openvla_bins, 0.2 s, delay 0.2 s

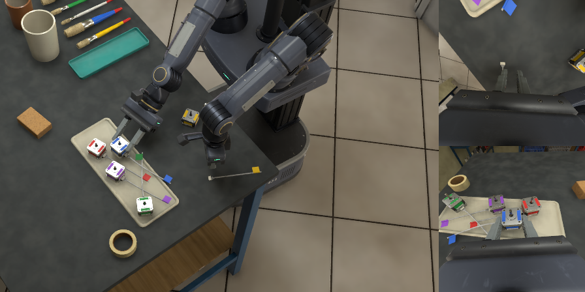R -276 -10 1825, -57 81 11, -76 -58 28, 42. L -23 42 1802, -7 51 86, -15 -86 49, 20. Camera 2484, 7 -51 -85

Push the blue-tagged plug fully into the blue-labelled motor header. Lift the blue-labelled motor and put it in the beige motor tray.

128 129 130 128 128 128 122 131 131 128 127 127 126 46
